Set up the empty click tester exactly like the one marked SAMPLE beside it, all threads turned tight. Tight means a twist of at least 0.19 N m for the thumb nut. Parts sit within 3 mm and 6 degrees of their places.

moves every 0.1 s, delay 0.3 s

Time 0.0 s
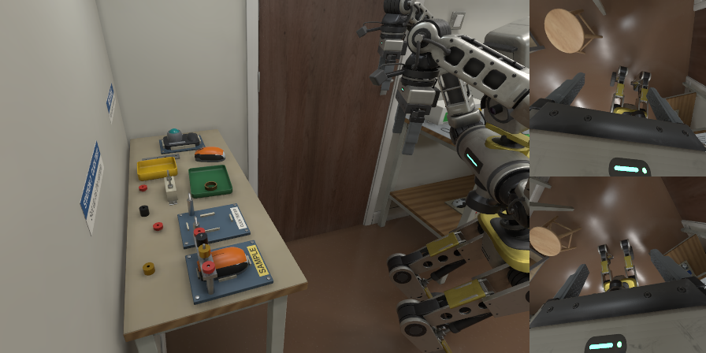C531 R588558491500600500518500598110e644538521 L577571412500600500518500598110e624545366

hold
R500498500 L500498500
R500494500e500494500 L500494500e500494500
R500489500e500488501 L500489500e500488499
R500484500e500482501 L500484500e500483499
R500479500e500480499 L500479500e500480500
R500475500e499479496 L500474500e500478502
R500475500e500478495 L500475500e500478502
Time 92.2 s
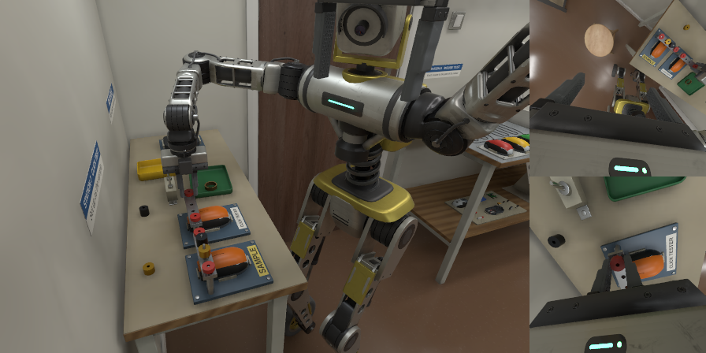C531 R448619426500600500600500505023e448550497 L526522341500600500437500577110e592495346

R500499501500528500500e501497501
R500499501500521500500 Le499501501
R500499501500520500500e500499500
R500499501500520500500
R500499501500523500500
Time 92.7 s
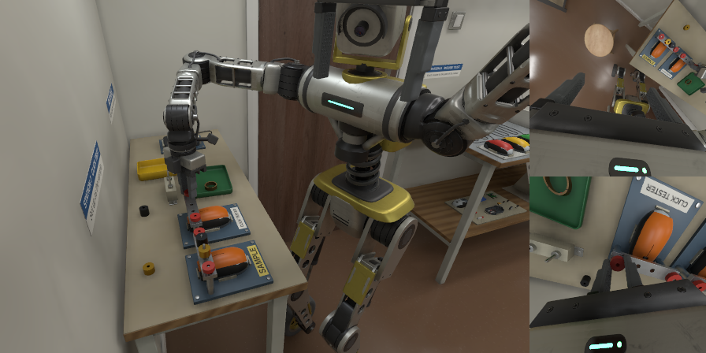C531 R448619426500600500573500432023e448549497 L526522341500600500437500577110e592497347

R500499501500536500500
R501499501500550500500
R501499501500558500500e500499499
R501499501500559500500
R501499501500559500500
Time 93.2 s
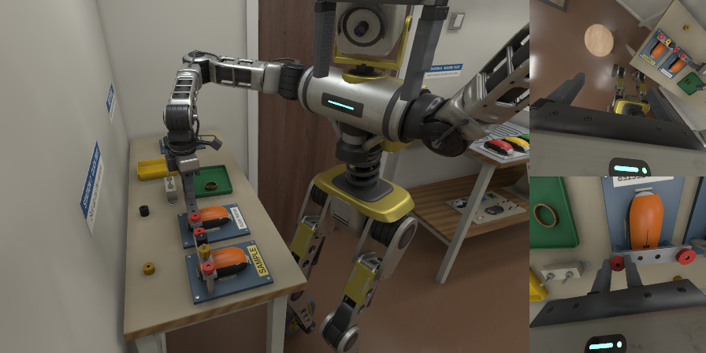C531 R448619427500600500528500404023e448550498 L526522341500600500437500577110e592496346

R501499500500560500500e500498500
R500499500500560500500
R500499500500555500500
R500499500500535500500
hold
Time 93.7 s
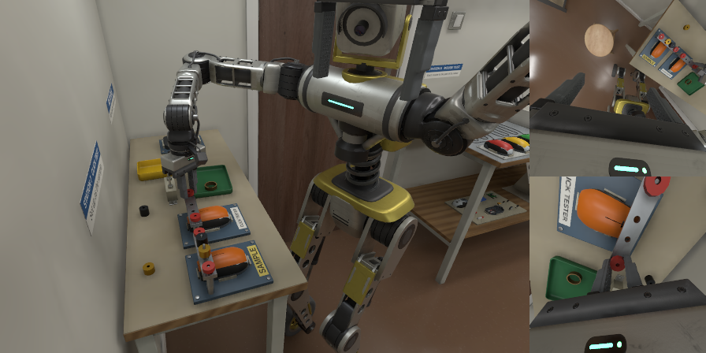C531 R448619427500600500426500433023e448549497 L526522341500600500437500577110e592496346

R500499500500502500500
hold
R500499500500499500511
R500499500500491500500
R500500500500480500500
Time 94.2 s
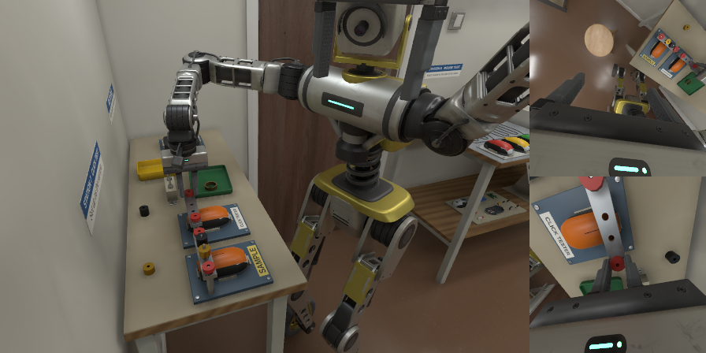C531 R448619427500600500405500469023e448550497 L526522341500600500437500577110e592496346

R500500500500464500500e500498499
R500500500500449500500
R501500500500442500500
R500501501500441500500
R500500500500441500500e500499499
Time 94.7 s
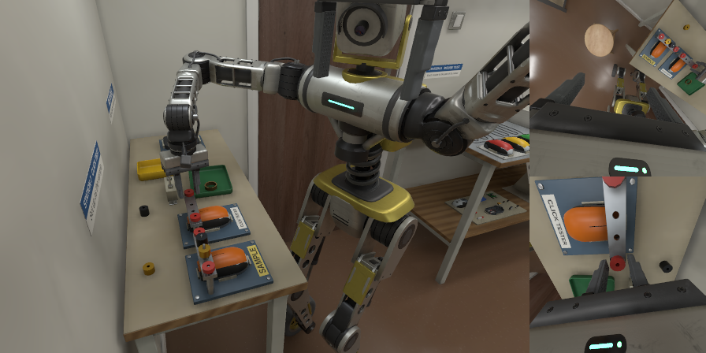C531 R448618427500600500425500434034e448549497 L526522341500600500437500577110e592496346

R500500500500440500500
R500500500500440500500
R500500500500441500500e500499499
R500499500500441500500
R500500500500440500500
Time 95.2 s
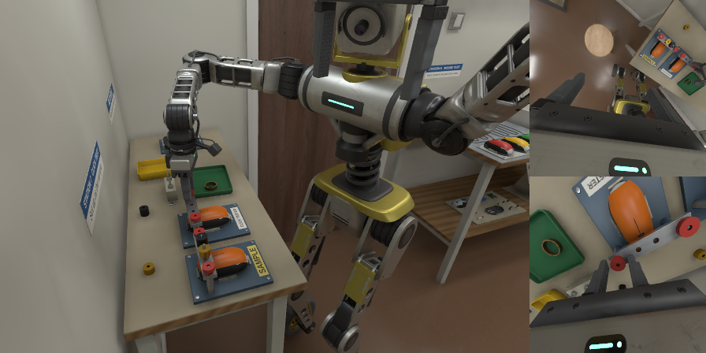C531 R448619427500600500526500404034e448550498 L526522341500600500437500577110e592496346

R500501500500440500500e500500499
R500500500500441500500
R500499500500441500500
R500500500500441500500e500499499
R500500500500441500500
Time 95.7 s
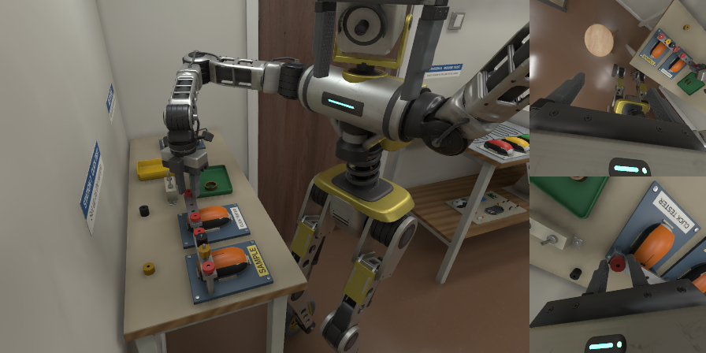C531 R448619427500600500598500481034e448550497 L526522341500600500437500577110e592496346

R500500500500440500500
R500500500500440500500
R500500500500441500500e500499499
R500500500500441500500
R500500500500440500500
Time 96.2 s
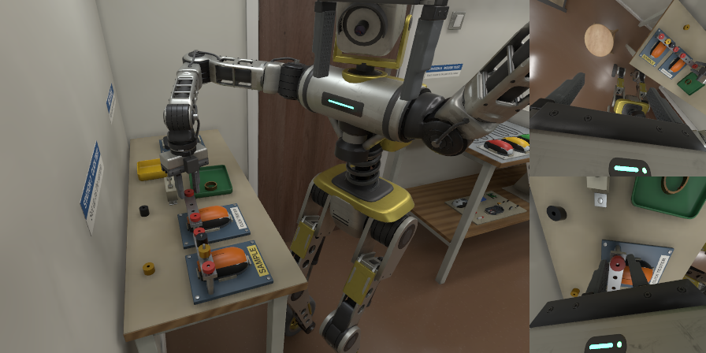C531 R448619427500600500561500580034e448550498 L526522341500600500437500577110e592496346

R500500500500440500500e500499499
R500500500500441500500
R500500500500441500500
R500500500500445500500
R500500500500465500500
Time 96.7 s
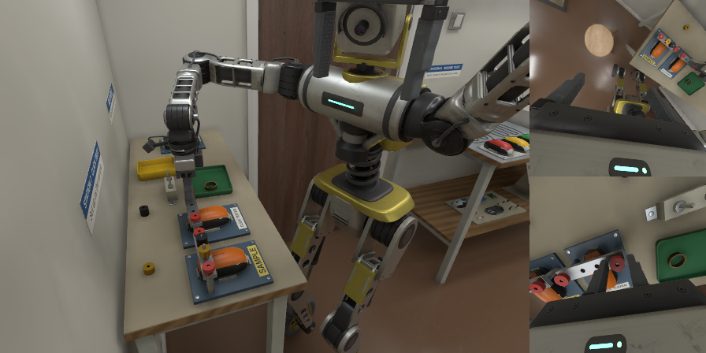C531 R448618427500600500456500590034e448549498 L526522341500600500437500577110e592496346

R500500500500487500500
hold
hold
R500500500500509500476e500497498
R500500500500520500500
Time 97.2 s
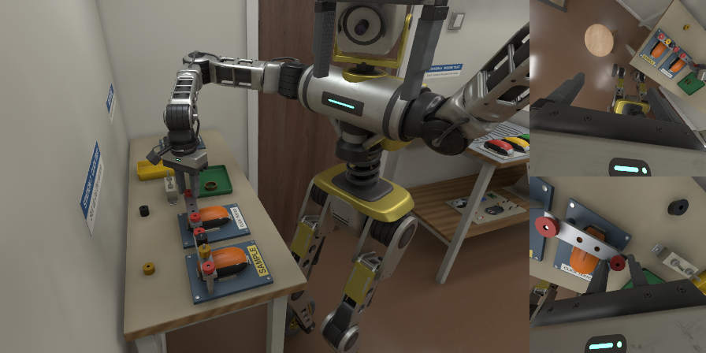C531 R448619427500600500411500545034e448550498 L526522341500600500437500577110e592496346

R500500500500537500500
R499500500500552500500
R499500500500558500500e500499498
R499500500500559500500
R499500500500559500500
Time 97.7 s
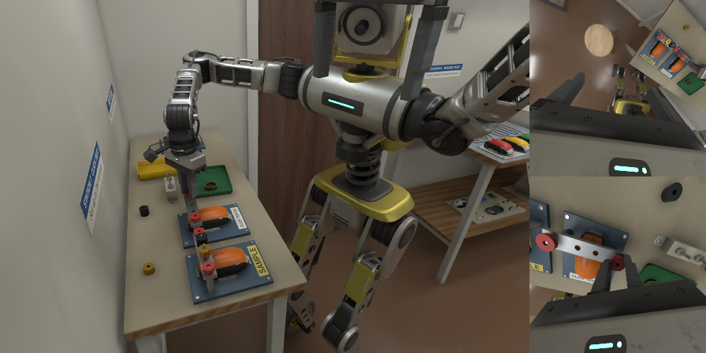C531 R448619427500600500436500577023e448550498 L526522341500600500437500577110e592496346

R499500500500560500500e500498500
R499500501500560500500
R499500501500560500500
R499500501500560499500
R499499501500559499500e500499499
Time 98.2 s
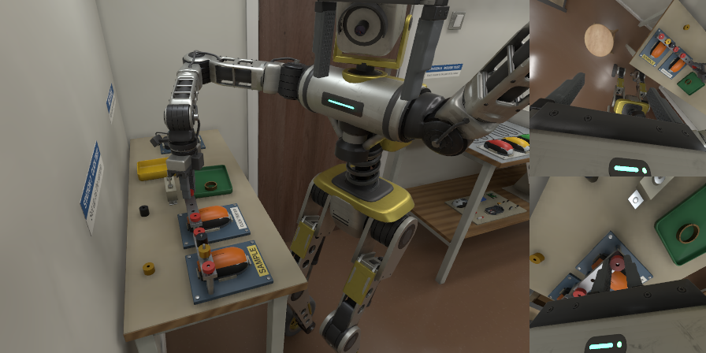C531 R448619427500600500540500592023e448549497 L526522341500600500437500577110e592496346

R500499501500559500500
R500499501501560500500
R500499501500560500500e500500499
R500499501500560500500
R500499501500560499500
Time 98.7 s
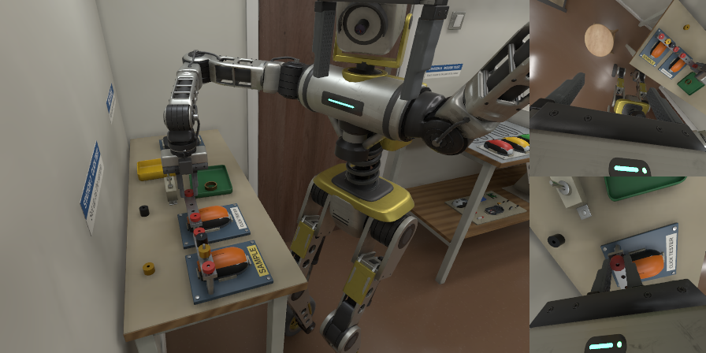C531 R448619426500600500600500505023e448550497 L526522341500600500437500577110e592496346

R500499501500559499500e501498500
R500499501500559500500 Le499503501
R501499501500560500500
R501499501500560500500
R501499501500559500500
